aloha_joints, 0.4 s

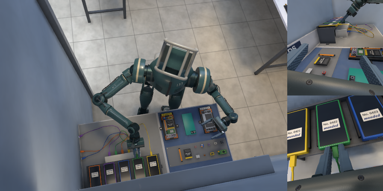R joints 71 47 -73 110 -138 62 51, 579 -146 988, 72 22 -65, 29 -96 0, 16. L joints -17 25 42 116 115 -83 97, 349 320 1000, 55 -83 -7, -80 -50 -35, 110. Torso joints 389. Base. Camera 690 -163 2515, -33 0 -94, -13 99 5
[-0.289, 0.439, 0.740, 2.032, 2.013, -1.447, 1.688, 1.00, 1.231, 0.818, -1.282, 1.921, -2.410, 1.079, 0.890, 0.14, 0.389, 0.000, 0.000, 0.000]

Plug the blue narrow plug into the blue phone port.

[-0.290, 0.439, 0.741, 2.032, 2.013, -1.447, 1.688, 1.00, 1.240, 0.830, -1.274, 1.943, -2.399, 1.098, 0.895, 0.24, 0.389, 0.000, 0.000, 0.000]
